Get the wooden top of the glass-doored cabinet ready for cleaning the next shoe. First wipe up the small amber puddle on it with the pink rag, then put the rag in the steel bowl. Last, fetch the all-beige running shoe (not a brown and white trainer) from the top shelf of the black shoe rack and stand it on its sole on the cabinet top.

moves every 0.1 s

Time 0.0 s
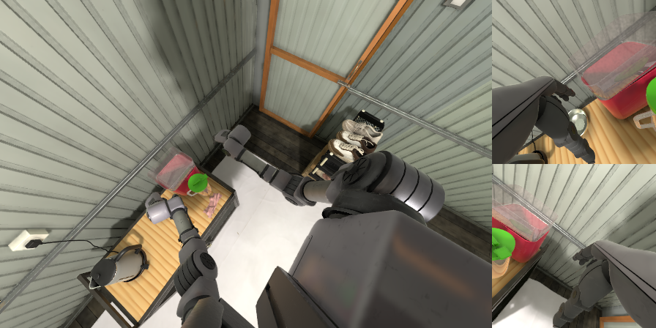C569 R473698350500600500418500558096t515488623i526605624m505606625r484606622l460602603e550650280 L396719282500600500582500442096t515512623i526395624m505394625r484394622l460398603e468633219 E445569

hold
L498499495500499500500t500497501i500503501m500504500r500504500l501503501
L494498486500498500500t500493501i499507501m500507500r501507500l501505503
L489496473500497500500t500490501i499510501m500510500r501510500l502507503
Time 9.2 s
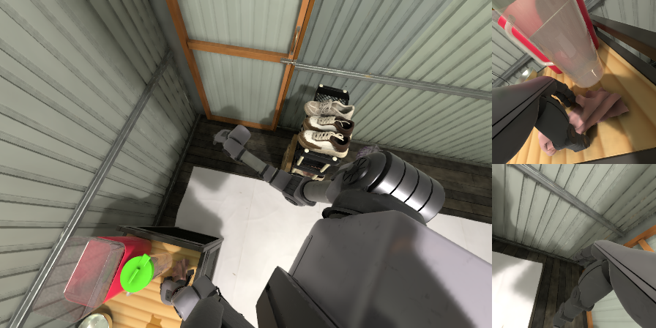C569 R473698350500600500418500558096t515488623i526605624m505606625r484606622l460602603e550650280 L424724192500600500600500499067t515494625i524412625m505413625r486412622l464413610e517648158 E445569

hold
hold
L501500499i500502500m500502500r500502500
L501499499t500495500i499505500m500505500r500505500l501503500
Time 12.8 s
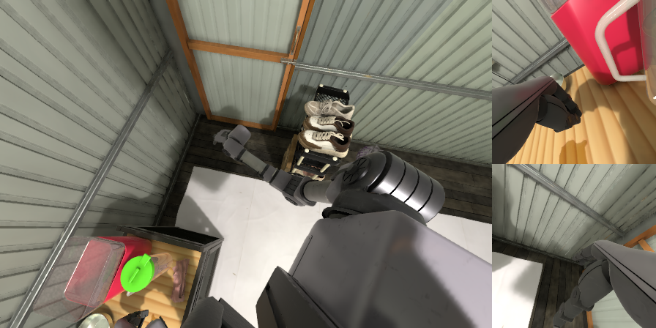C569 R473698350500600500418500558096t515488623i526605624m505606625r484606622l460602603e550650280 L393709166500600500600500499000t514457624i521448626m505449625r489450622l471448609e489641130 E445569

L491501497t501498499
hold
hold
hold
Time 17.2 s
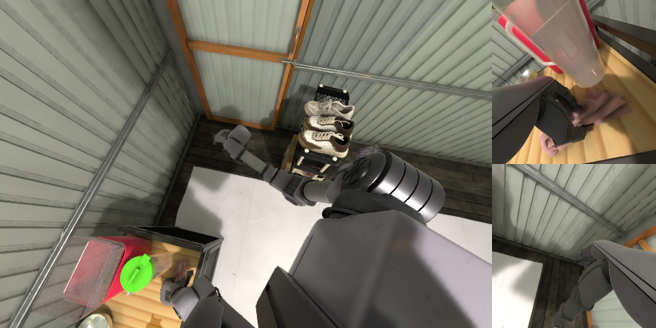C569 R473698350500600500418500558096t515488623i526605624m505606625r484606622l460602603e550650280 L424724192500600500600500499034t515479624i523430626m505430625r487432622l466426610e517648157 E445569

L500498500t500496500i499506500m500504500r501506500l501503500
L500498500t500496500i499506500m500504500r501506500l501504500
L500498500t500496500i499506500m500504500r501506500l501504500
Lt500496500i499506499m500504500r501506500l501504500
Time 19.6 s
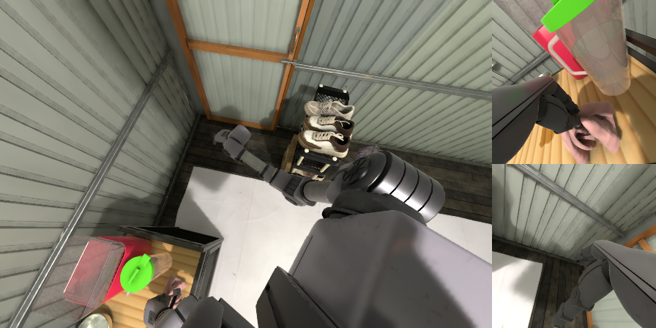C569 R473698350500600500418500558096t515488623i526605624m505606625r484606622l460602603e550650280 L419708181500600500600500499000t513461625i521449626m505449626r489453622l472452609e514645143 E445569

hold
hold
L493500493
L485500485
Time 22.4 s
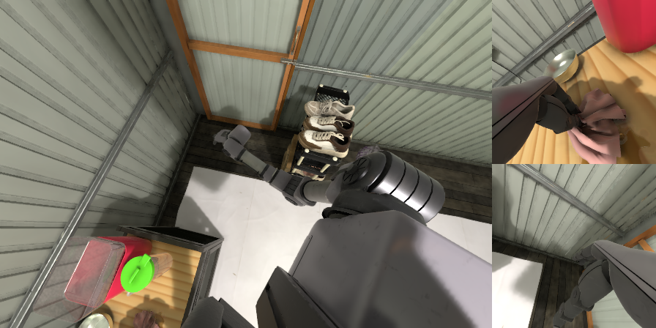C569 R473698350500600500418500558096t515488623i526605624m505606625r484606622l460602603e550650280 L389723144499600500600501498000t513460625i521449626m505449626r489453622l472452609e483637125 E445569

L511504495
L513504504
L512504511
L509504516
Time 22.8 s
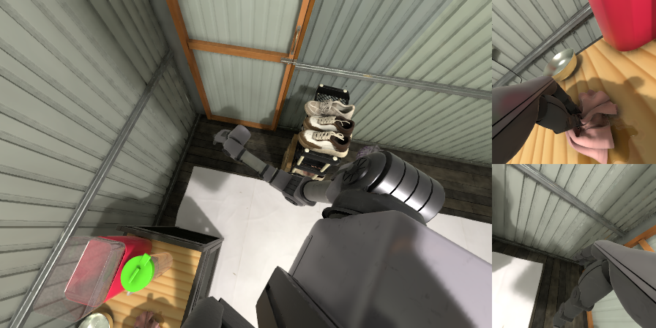C569 R473698350500600500418500558096t515488623i526605624m505606625r484606622l460602603e550650280 L393723146499600500600501498000t513460625i521449626m505449626r489453622l472452609e486637124 E445569

L507504519
L507504519
L507504519
L507504518
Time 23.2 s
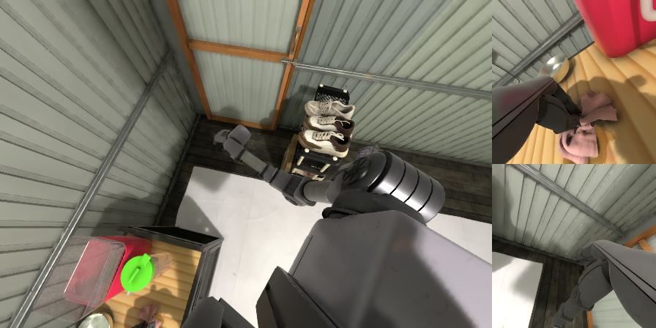C569 R473698350500600500418500558096t515488623i526605624m505606625r484606622l460602603e550650280 L394723153499600499600501498000t513460625i521449626m505449626r489453622l472452609e488640128 E445569

L506504519
L506504519
L507504519
L508504518
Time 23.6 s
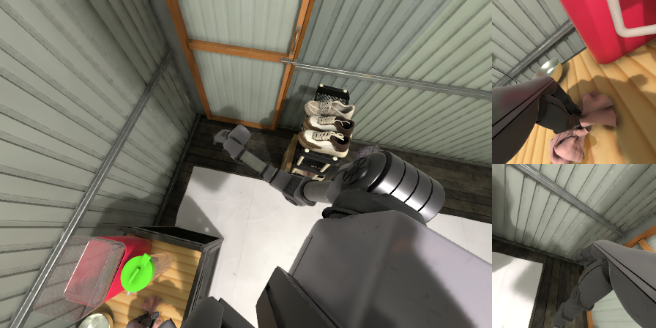C569 R473698350500600500418500558096t515488623i526605624m505606625r484606622l460602603e550650280 L396723160499600499600501498000t513460625i521449626m505449626r489453622l472452609e491642132 E445569

L511504515
L513504509
L512504499
L509504490
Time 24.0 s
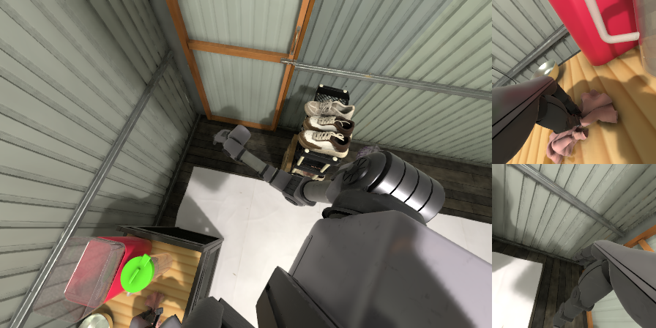C569 R473698350500600500418500558096t515488623i526605624m505606625r484606622l460602603e550650280 L399723163499600500600501498000t513460625i521449626m505449626r489453622l472452609e494643134 E445569

L505504484
L502504481
L500504480
L499504481
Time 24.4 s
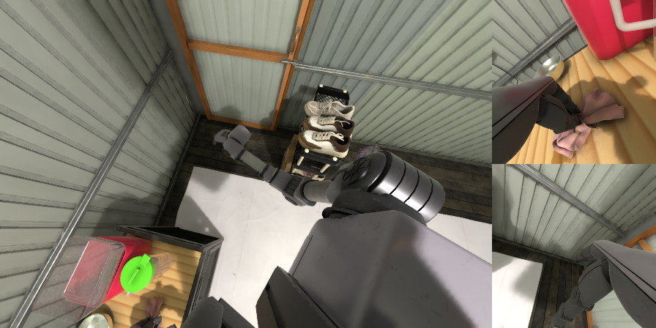C569 R473698350500600500418500558096t515488623i526605624m505606625r484606622l460602603e550650280 L399723155499600500600501498000t513460625i521449626m505449626r489453622l472452609e493640129 E445569

L498504480
L499504480
L499504480
L499504481
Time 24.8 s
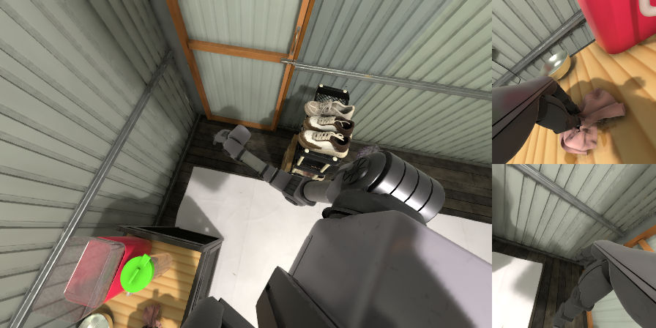C569 R473698350500600500418500558096t515488623i526605624m505606625r484606622l460602603e550650280 L397723148499600500600501498000t513460625i521449626m505449626r489453622l472452609e490638124 E445569

L499504480
L500504481
L504504482
L509504486
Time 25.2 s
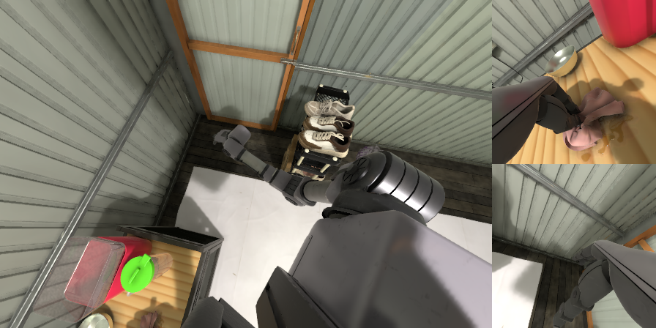C569 R473698350500600500418500558096t515488623i526605624m505606625r484606622l460602603e550650280 L397723142499600500600501498000t513460625i521449626m505449626r489453622l472452609e489635120 E445569

L509504491
hold
hold
hold
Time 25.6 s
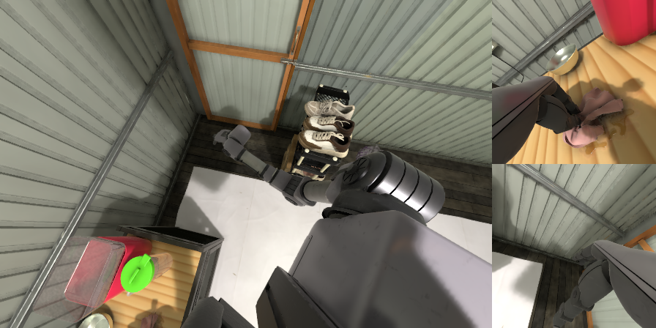C569 R473698350500600500418500558096t515488623i526605624m505606625r484606622l460602603e550650280 L398723141499600500600501498000t513460625i521449626m505449626r489453622l472452609e490634119 E445569

L508504503
L511504509
L511504514
L509504518
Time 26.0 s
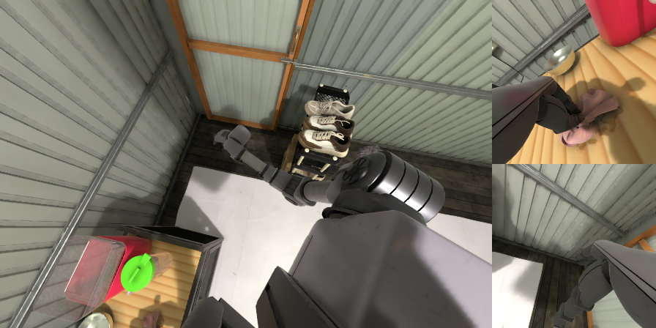C569 R473698350500600500418500558096t515488623i526605624m505606625r484606622l460602603e550650280 L401723144499600499600500498000t513460625i521449626m505449626r489453622l472452609e492635120 E445569

L507504519
L506504520
L507504520
L507504520
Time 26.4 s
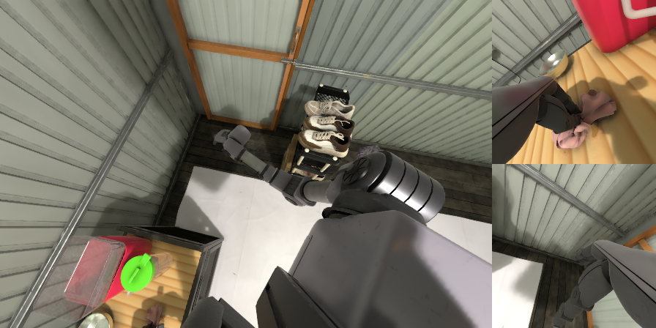C569 R473698350500600500418500558096t515488623i526605624m505606625r484606622l460602603e550650280 L402723152499600499600500498000t513460625i521449626m505449626r489453622l472452609e494638124 E445569

L507504519
L506504520
L506504519
L507504518
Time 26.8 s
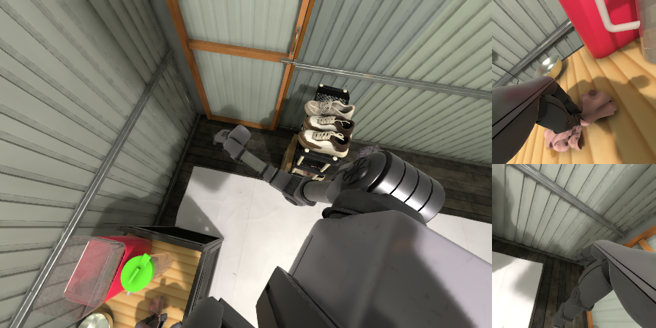C569 R473698350500600500418500558096t515488623i526605624m505606625r484606622l460602603e550650280 L404723159499600499600501498000t513460625i521449626m505449626r489453622l472452609e497641129 E445569

L512504514
L515504507
L512504496
L507504487
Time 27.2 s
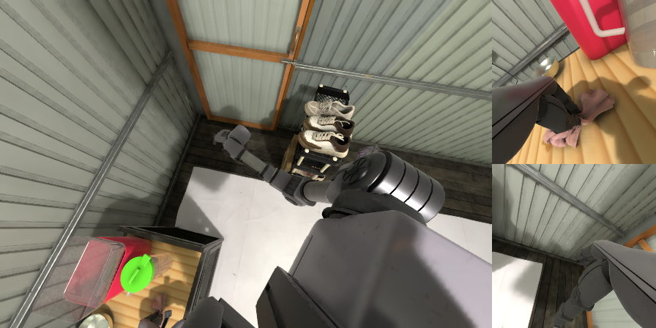C569 R473698350500600500418500558096t515488623i526605624m505606625r484606622l460602603e550650280 L407723160499600500600501498000t513460625i521449626m505449626r489453622l472452609e500641130 E445569

L504504482
L501504480
L499504480
L499504480
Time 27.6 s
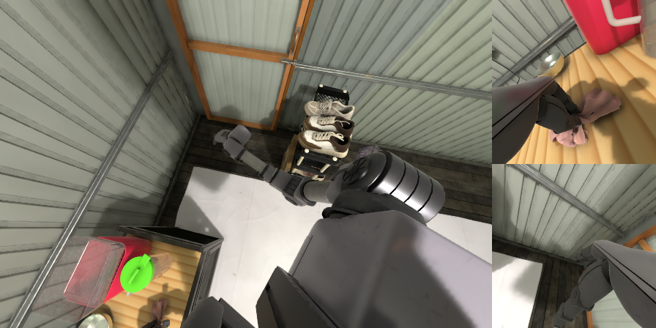C569 R473698350500600500418500558096t515488623i526605624m505606625r484606622l460602603e550650280 L407723153499600500600501498000t513460625i521449626m505449626r489453622l472452609e498638125 E445569

L499504480
L499504480
L498504480
L498504480
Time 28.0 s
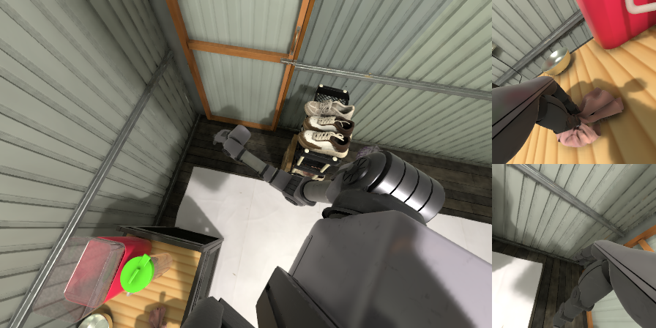C569 R473698350500600500418500558096t515488623i526605624m505606625r484606622l460602603e550650280 L405723146500600500600500498000t513460625i521449626m505449626r489454622l472452609e496635120 E445569

L499504480
L500504481
L506504484
L512504489
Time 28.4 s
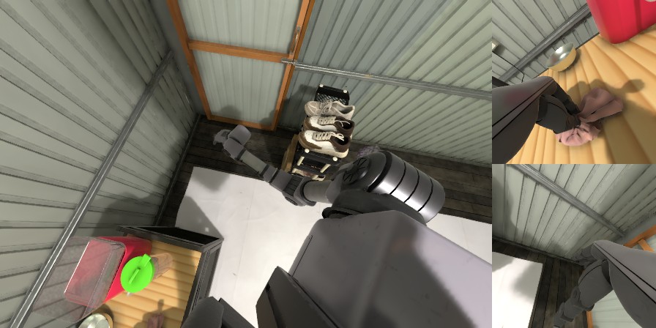C569 R473698350500600500418500558096t515488623i526605624m505606625r484606622l460602603e550650280 L405723140499600500600501498000t512460624i521449626m505448626r489454622l472452609e495632116 E445569

L514504499
L513504508
L510504515
L508504518
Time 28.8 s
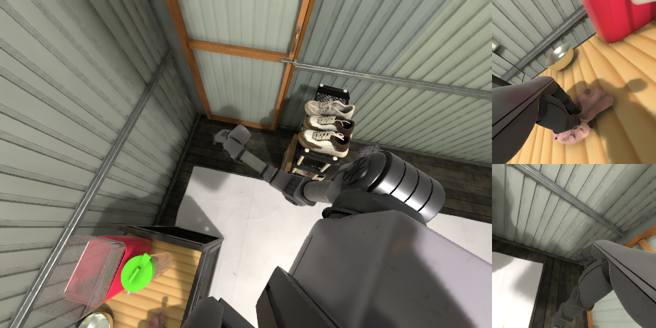C569 R473698350500600500418500558096t515488623i526605624m505606625r484606622l460602603e550650280 L409723143500600499600500498000t512460624i521449626m505448626r489454622l472452609e498632117 E445569

L507504520
L506504520
L506504520
L506504520
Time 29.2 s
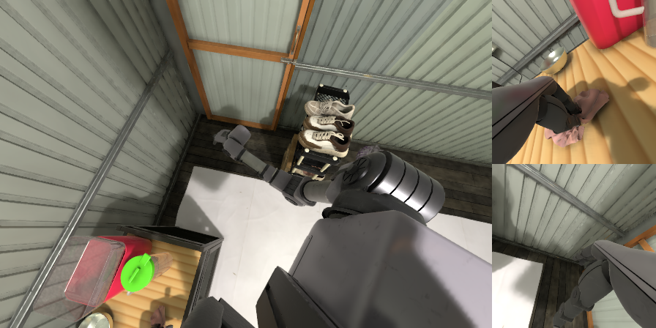C569 R473698350500600500418500558096t515488623i526605624m505606625r484606622l460602603e550650280 L410723150500600499600500498000t512460624i521449626m505448626r489454622l472452609e500636121 E445569

L506504519
L506504519
L505504519
L504504518
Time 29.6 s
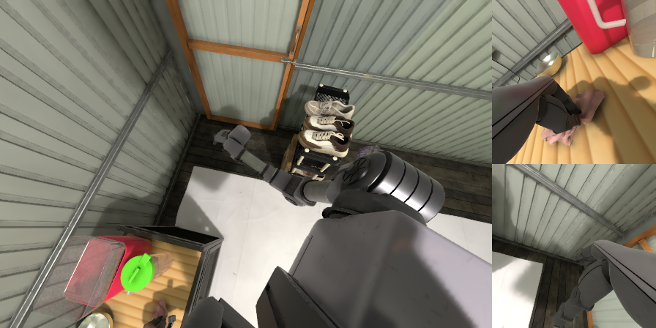C569 R473698350500600500418500558096t515488623i526605624m505606625r484606622l460602603e550650280 L412723157500600499600500498000t512460624i521449626m505448626r489454622l472452609e503639126 E445569

L498504508
L492504497
L488504491
L487504488
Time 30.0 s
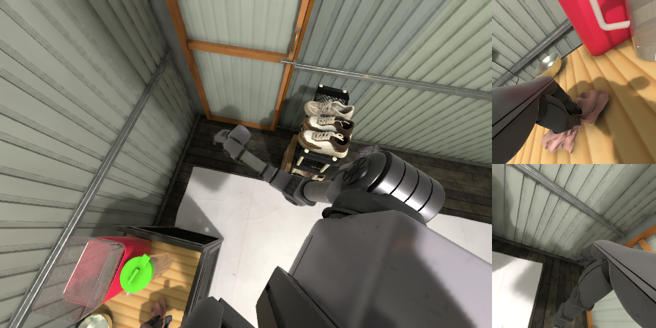C569 R473698350500600500418500558096t515488623i526605624m505606625r484606622l460602603e550650280 L408723156500600500600500498000t512460624i521449626m505449626r489454622l472452609e500639127 E445569

L487504486
L488504485
L488504485
L488504486
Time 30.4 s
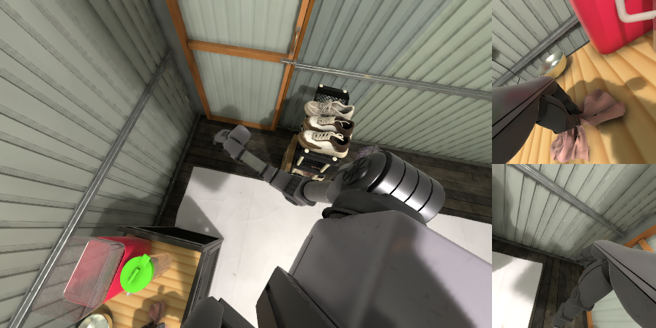C569 R473698350500600500418500558096t515488623i526605624m505606625r484606622l460602603e550650280 L402723151500600500600500498000t512460624i521449626m505449626r489454622l472452609e495638124 E445569

L488504486
L488504485
L488504485
L489503486
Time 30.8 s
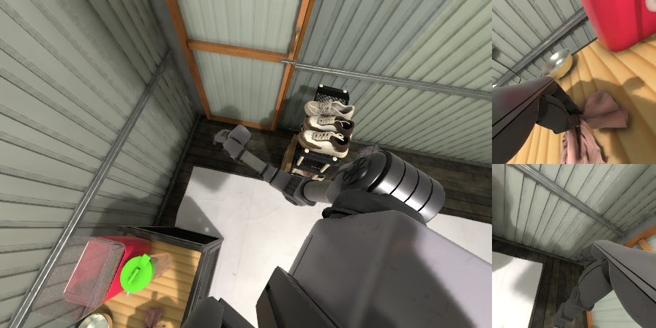C569 R473698350500600500418500558096t515488623i526605624m505606625r484606622l460602603e550650280 L397723146500600501600500498000t512460624i521449626m505449626r489454622l472452609e490637123 E445569

L489500486
L490495488
L494482493
L497470498
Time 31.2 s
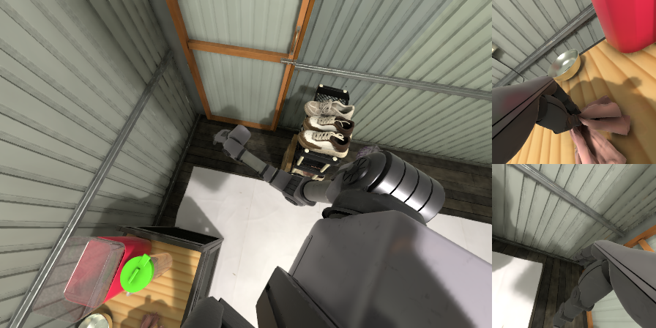C569 R473698350500600500418500558096t515488623i526605624m505606625r484606622l460602603e550650280 L394718142500600500600500499000t512460624i521449626m505448626r489454622l472452609e486634119 E445569

L495465497
L490463495500499501500
L482463492500498502500
L476463489500497502500
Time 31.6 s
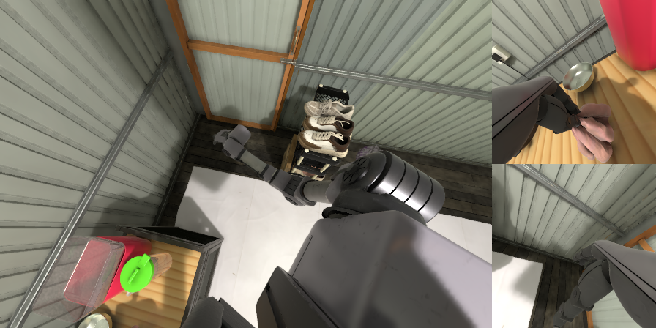C569 R473698350500600500418500558096t515488623i526605624m505606625r484606622l460602603e550650280 L388702140498600500600502501000t512460624i521449626m505448626r489454622l472452609e481622107 E445569

L472463488500497502500
L472465488500497502500
L478473490500498502500
L485482494500498501500
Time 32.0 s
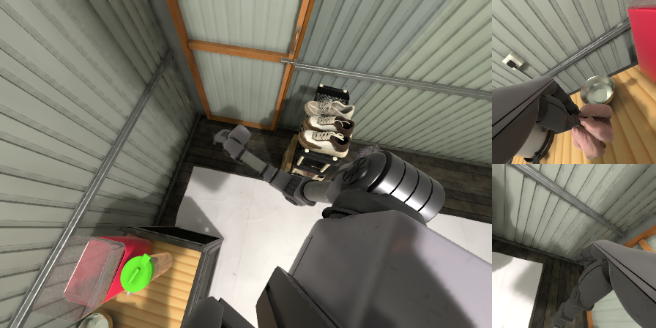C569 R473698350500600500418500558096t515488623i526605624m505606625r484606622l460602603e550650280 L377688135495600500600505505000t512460624i521449626m505448626r489454622l472452609e469606100 E445569

L494491497
L498497500
hold
hold
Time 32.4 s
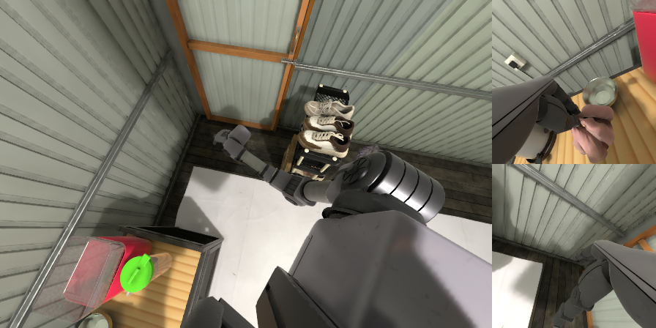C569 R473698350500600500418500558096t515488623i526605624m505606625r484606622l460602603e550650280 L376687135495600500600505506000t512460624i521449626m505448626r489454622l472452609e466603099 E445569

hold
hold
L500500499
L500500498
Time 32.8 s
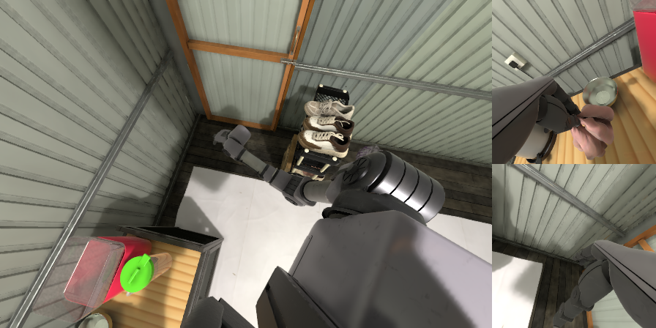C569 R473698350500600500418500558096t515488623i526605624m505606625r484606622l460602603e550650280 L376687135495600500600505506000t512460624i521449626m505448626r489454622l472452609e466603099 E445569

hold
hold
hold
Lm500515492
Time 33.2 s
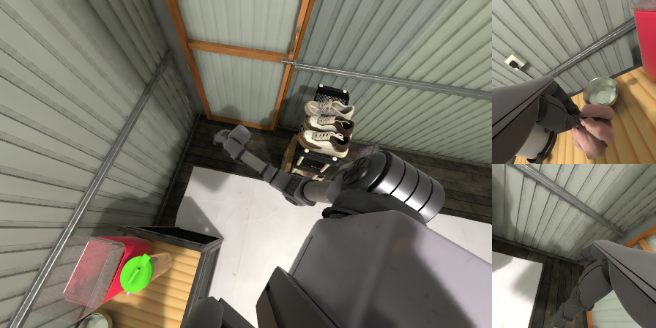C569 R473698350500600500418500558096t515488623i526605624m505606625r484606622l460602603e550650280 L376687134495600500600505506000t512460624i521449626m505448626r489454622l472452609e466603099 E445569

hold
E506500
E527500
E558500
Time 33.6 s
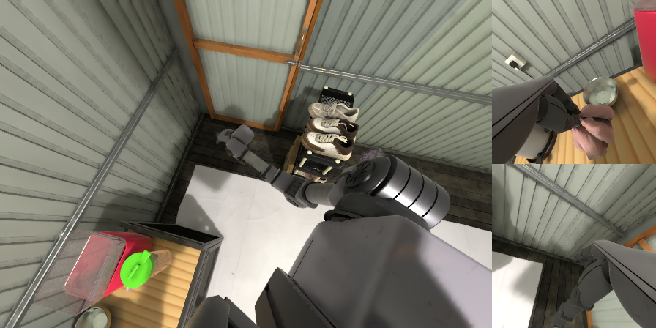C569 R480698352500600500422500562096t515488623i526605624m505606625r484606622l460602603e553650277 L370687142495600500600505500000t512460624i521449626m505448626r489454622l472452609e458603101 E448569

E586500
E597500
E587500
E558500
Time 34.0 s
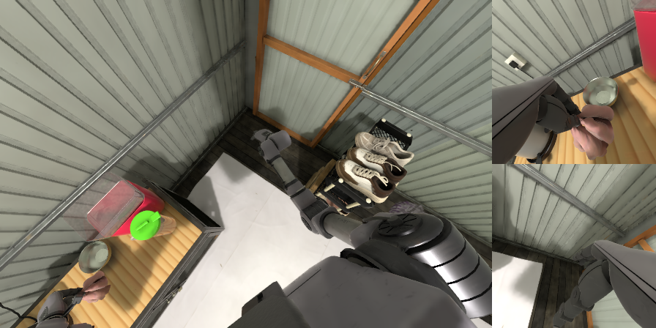C569 R525698352500600500451500587096t515488623i526605624m505606625r484606622l460602603e565650255 L345687198496600502592505462000t512460624i521449626m505448626r489454622l472452609e411603128 E470569

hold
hold
hold
hold
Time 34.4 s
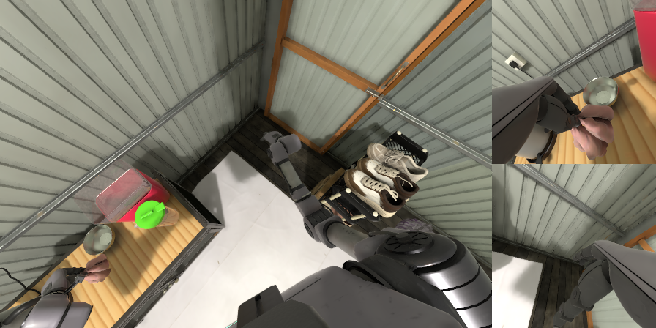C569 R533698350500600500457500590096t515488623i526605624m505606625r484606622l460602603e566650251 L343687209496600502590505456000t512460624i521449626m505448626r489454622l472452609e404603134 E474569

hold
hold
hold
hold
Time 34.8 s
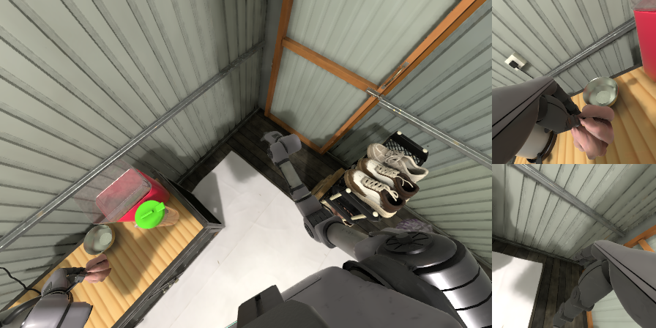C569 R533698350500600500457500590096t515488623i526605624m505606625r484606622l460602603e566650251 L343687209496600502590505456000t512460624i521449626m505448626r489454622l472452609e404603134 E474569

hold
hold
hold
hold
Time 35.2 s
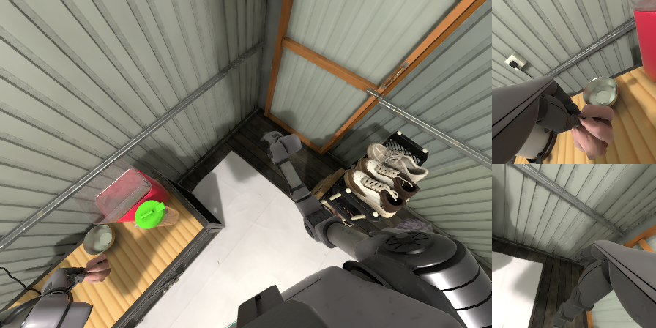C569 R533698350500600500457500590096t515488623i526605624m505606625r484606622l460602603e566650251 L343687209496600502590505456000t512460624i521449626m505448626r489454622l472452609e404603134 E474569

hold
hold
hold
hold
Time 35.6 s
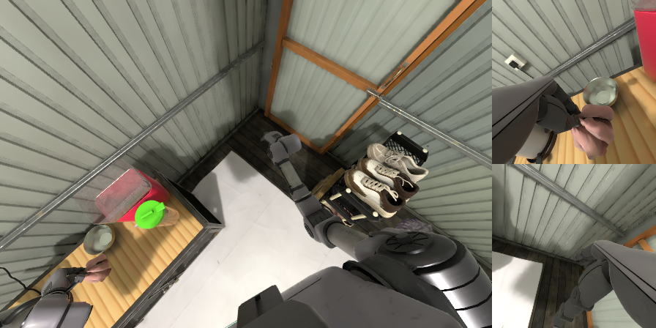C569 R533698350500600500457500590096t515488623i526605624m505606625r484606622l460602603e566650251 L343687209496600502590505456000t512460624i521449626m505448626r489454622l472452609e404603134 E474569

hold
hold
hold
hold
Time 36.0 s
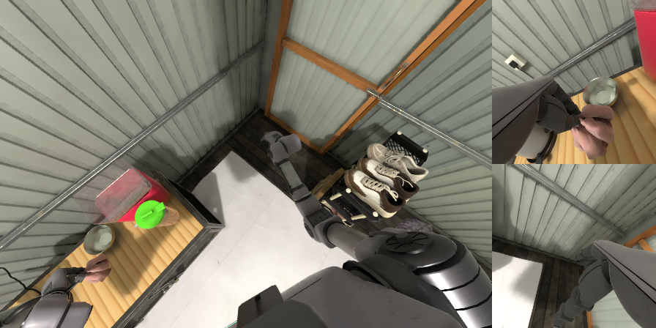C569 R533698350500600500457500590096t515488623i526605624m505606625r484606622l460602603e566650251 L343687209496600502590505456000t512460624i521449626m505448626r489454622l472452609e404603134 E474569

hold
hold
hold
hold
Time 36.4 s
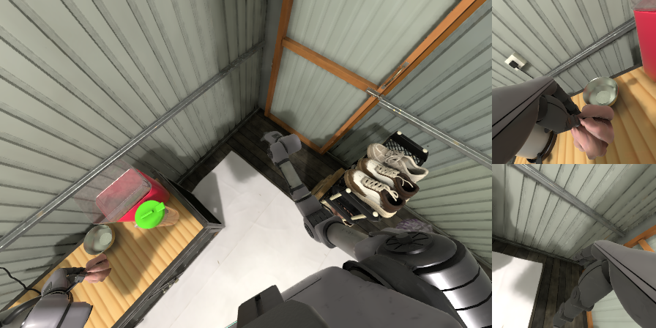C569 R533698350500600500457500590096t515488623i526605624m505606625r484606622l460602603e566650251 L343687209496600502590505456000t512460624i521449626m505448626r489454622l472452609e404603134 E474569

hold
hold
hold
hold
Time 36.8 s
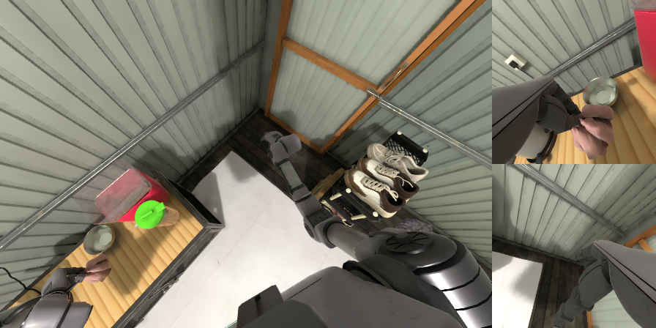C569 R533698350500600500457500590096t515488623i526605624m505606625r484606622l460602603e566650251 L343687209496600502590505456000t512460624i521449626m505448626r489454622l472452609e404603134 E474569

hold
hold
hold
hold
